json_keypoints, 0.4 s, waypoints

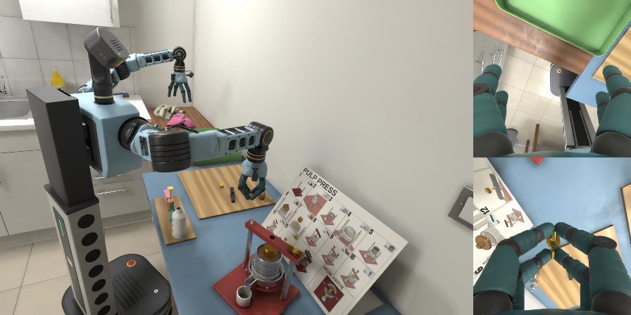R 285 -518 994, 1 0 -100, -61 79 0, 0, tips 19 -4 130, 19 10 131, -19 8 130, -19 -7 130. L 536 199 1132, 0 0 -100, 0 -100 0, 112, tips 19 66 131, 19 -66 131, -19 -66 131, -19 66 131. Base. Camera -354 -947 1508, 70 56 -45, 66 -75 10
{"right": {"points": [284.7, -517.4, 1113.7, 291.5, -525.5, 993.8, 279.2, -509.7, 993.7], "thumb": [18.5, -4.4, 130.5], "index": [18.6, 10.1, 130.6], "middle": [-18.6, 7.6, 130.4], "ring": [-18.6, -7.2, 130.0]}, "left": {"points": [536.3, 198.5, 1251.8, 535.9, 132.8, 1131.7, 535.9, 264.5, 1131.8], "thumb": [18.6, 66.1, 131.0], "index": [18.6, -66.1, 131.0], "middle": [-18.6, -66.1, 131.0], "ring": [-18.6, 66.1, 131.0]}, "base": [0.0, 0.0, 0.000]}

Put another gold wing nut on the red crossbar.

{"right": {"points": [179.5, -606.0, 1159.1, 183.1, -616.1, 1039.2, 175.1, -597.7, 1039.1], "thumb": [18.5, 7.4, 124.1], "index": [18.6, -8.8, 120.9], "middle": [-18.6, -9.3, 121.5], "ring": [-18.6, 8.8, 122.0]}, "left": {"points": [536.4, 198.3, 1251.9, 536.1, 132.6, 1131.8, 536.1, 264.3, 1132.0]}}
